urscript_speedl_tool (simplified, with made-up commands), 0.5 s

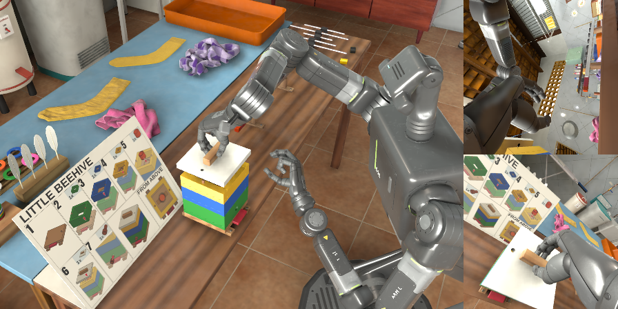R -46 805 915, 0 100 0, -86 0 51, 16, tips 15 32 124, 24 63 125, 6 63 125, -10 43 56, -22 42 51. L 123 948 1021, -82 0 57, -44 65 -62, 34, tips 15 -22 124, 24 -71 126, 7 -71 126, -10 -40 66, -22 -39 60. Base. Camera 1050, 0 67 75, 100 0 0

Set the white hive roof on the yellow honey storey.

right: speedl(in_tool([0.000, 0.000, 0.014, 0.00, 0.00, 0.00]), a=5)
right: rq_move(252)
right: set_thumb([0.000, 0.000, 0.000])
right: set_index([0.000, 0.000, 0.000])
right: set_middle([0.000, 0.000, 0.000])
right: set_ring([0.000, 0.000, 0.000])
right: set_little([0.000, 0.000, 0.000])
left: speedl(in_tool([0.001, 0.000, 0.001, 0.00, 0.00, 0.00]), a=5)
left: rq_move(163)
left: set_thumb([0.000, 0.000, 0.000])
left: set_index([0.000, 0.000, 0.000])
left: set_middle([0.000, 0.000, 0.000])
left: set_ring([0.000, 0.000, 0.000])
left: set_little([0.000, 0.000, 0.000])
set_base([0.000, 0.000, 0.000])
